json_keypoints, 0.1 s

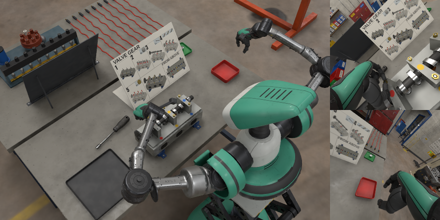R 472 -400 252, -1 0 -100, 97 -26 -1, 22, tips 15 21 124, 16 72 125, 6 44 74, -10 40 66, -21 39 60. L 490 197 154, -1 -1 -100, -99 12 1, 0, tips 17 -35 106, 20 -56 108, 7 -45 63, -10 -42 57, -22 -41 51. Base. Camera -257 697 1404, 47 -38 -80, -65 -76 -2
{"right": {"points": [472.8, -399.7, 371.8, 451.6, -394.4, 252.0, 492.5, -405.3, 251.7], "thumb": [15.2, 20.7, 124.3], "index": [15.6, 72.3, 125.1], "middle": [6.1, 43.7, 74.0], "ring": [-9.6, 39.8, 66.3], "little": [-20.8, 39.0, 60.0]}, "left": {"points": [491.3, 197.7, 273.8, 480.3, 198.1, 153.9, 500.3, 195.6, 153.8], "thumb": [17.1, -35.1, 105.8], "index": [19.6, -56.1, 108.2], "middle": [6.7, -44.5, 63.3], "ring": [-10.2, -41.7, 56.7], "little": [-21.7, -41.0, 51.3]}, "base": [0.0, 0.0, 0.000]}

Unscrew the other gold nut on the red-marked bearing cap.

{"right": {"points": [472.5, -400.2, 371.4, 451.3, -394.9, 251.6, 492.2, -405.7, 251.3], "thumb": [15.2, 20.8, 124.3], "index": [15.6, 72.5, 125.1], "ring": [-9.7, 39.7, 66.2], "little": [-20.6, 39.1, 60.1]}, "left": {"points": [488.5, 195.9, 273.5, 478.4, 192.2, 153.5, 497.6, 199.2, 153.4], "thumb": [17.9, -41.2, 103.0], "index": [20.5, -47.7, 103.3], "middle": [6.7, -45.1, 62.6], "ring": [-10.5, -41.7, 56.8], "little": [-21.6, -41.6, 50.6]}, "base": [0.1, -0.1, 0.000]}
